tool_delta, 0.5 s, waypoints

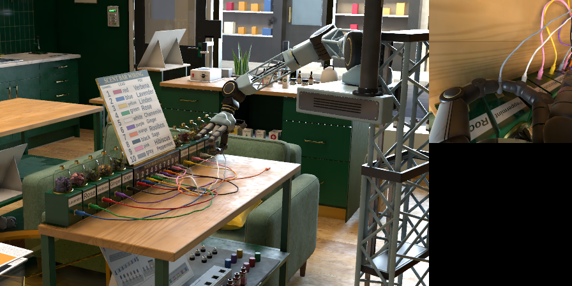R 12 649 2706, -29 86 -43, -38 -51 -77, 3, tips 0 -15 157, 30 125 156, 0 12 161, -30 126 156. Base. Camera 1569, 0 22 98, 100 -2 0

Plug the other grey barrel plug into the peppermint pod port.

R499500499500502498497t500514491i500491508m500477485r500488509 B500500500
